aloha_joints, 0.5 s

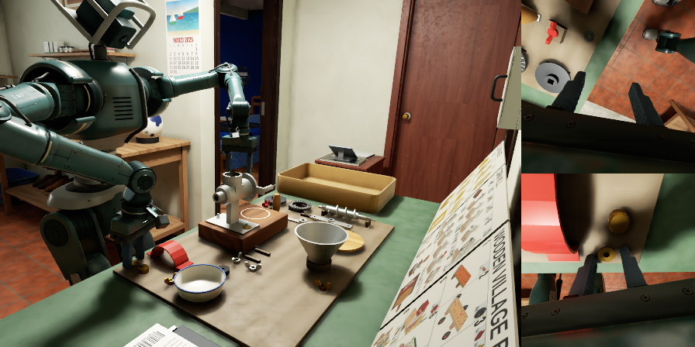R joints 88 73 -123 127 -105 67 64, 278 -301 23, -14 2 -99, -15 -99 0, 34. L joints 106 36 -118 110 -83 69 -27, 421 144 134, 0 0 -100, -99 11 0, 62. Torso joints 470. Base. Camera 707 -976 450, -18 95 -27, 98 19 3
[1.858, 0.631, -2.062, 1.917, -1.451, 1.202, -0.476, 0.57, 1.543, 1.283, -2.147, 2.210, -1.825, 1.162, 1.114, 0.31, 0.470, 0.000, 0.000, 0.000]

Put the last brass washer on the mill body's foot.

[1.858, 0.629, -2.062, 1.915, -1.450, 1.203, -0.477, 0.57, 1.537, 1.279, -2.149, 2.207, -1.833, 1.154, 1.117, 0.27, 0.469, 0.000, 0.000, 0.000]
